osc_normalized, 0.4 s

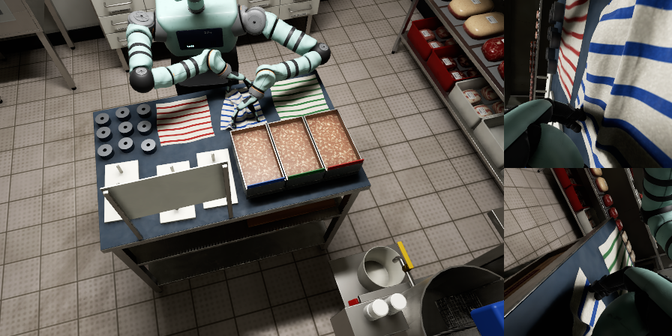R 318 143 861, 30 5 -95, -13 99 1, 81, tips 12 -11 103, 17 90 104, 3 90 105. L 483 155 860, 54 6 -84, -14 99 -2, 81, tips 12 12 103, 19 -94 102, 3 -89 105. Base. Camera 1399 67 2075, -50 6 -87, 12 99 0

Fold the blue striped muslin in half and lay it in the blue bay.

[0.001, -0.003, 0.121, 0.000, 0.000, 0.000, -1.00, 0.013, 0.011, 0.000, 0.002, -0.009, 0.001, -0.001, -0.007, 0.003, -0.001, -0.001, 0.098, 0.000, 0.000, 0.000, -1.00, 0.003, -0.006, 0.001, -0.010, 0.032, 0.012, 0.000, 0.000, 0.000, 0.000, 0.000, 0.000]
